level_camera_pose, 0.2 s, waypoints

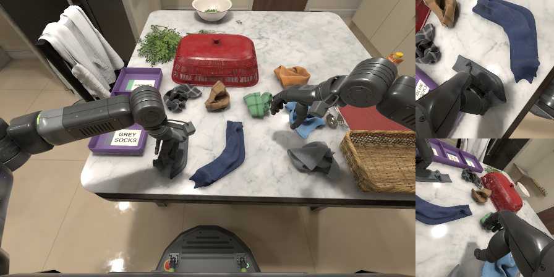R 231 429 356, 0 100 0, -57 0 82, 57, tips 15 11 124, 21 82 125, 4 83 125, -13 83 122, -27 85 109. L -131 525 259, -23 82 -52, -33 -57 -75, 0, tips 16 -42 122, 23 -58 126, 4 -56 125, -12 -51 121, -28 -53 110. Base. Head 0 52. Camera 561, 0 84 55, 100 0 0
R558607339500600500443500582057t500500500i500500500m500500500r500500500l500500500 L467631315477582448467443425000t500500500i500500500m500500500r500500500l500500500 B500500500 E500500

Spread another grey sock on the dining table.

R558607339500600500443500582056 L467632316480585451468447422000t502481491i498515494m500506497 E499499
